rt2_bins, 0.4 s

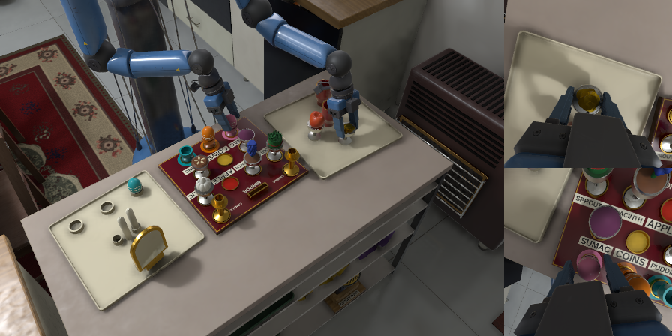R 391 30 73, 32 18 -93, 50 -87 1, 57. L 649 302 60, 34 0 -94, 0 -100 0, 52. Base. Camera 1229 -521 1029, -51 38 -77, 62 78 -2

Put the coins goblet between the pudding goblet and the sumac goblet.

0 128 127 140 128 128 128 100 128 127 144 128 128 128 127 128 128 128
